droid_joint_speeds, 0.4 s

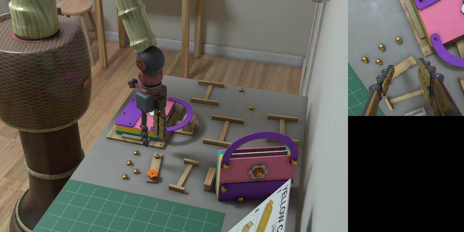R joints 24 28 41 83 1 28 -2, 541 -224 96, -1 2 -100, 40 91 1, 52. Torso joints 357. Base. Camera 926 -1307 973, -23 79 -57, 96 28 0

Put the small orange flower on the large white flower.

[0.23, 0.30, -0.15, -0.35, -0.03, 0.19, -0.31, 0.61, 0.000, 0.000, 0.000, 0.000]
